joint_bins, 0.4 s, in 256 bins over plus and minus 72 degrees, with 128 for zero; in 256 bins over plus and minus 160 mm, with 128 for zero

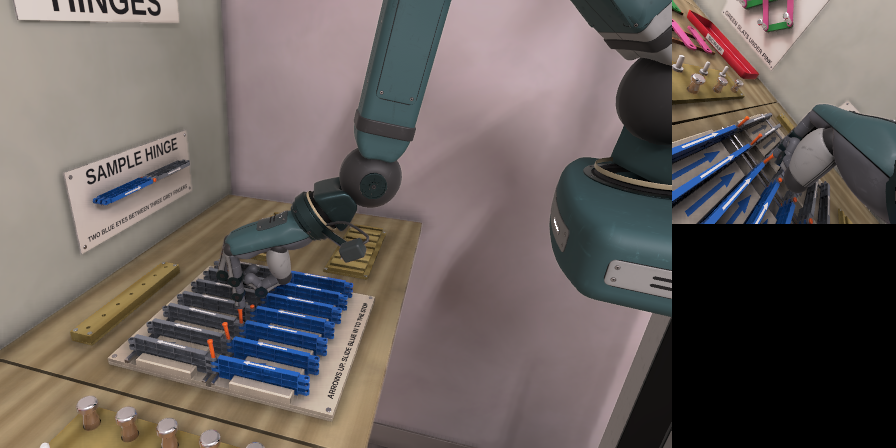R joints -25 41 130 -41 0, 513 227 72, 22 10 -97, 88 41 25, 0, tips 21 44 80, 17 48 125, 6 43 75. Torso joints 635. Base. Camera 215 647 414, 34 -85 -41, -92 -39 4

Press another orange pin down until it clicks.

128 132 127 125 128 0 128 128 128 128 128 128 128 128 128 128 128 128 128
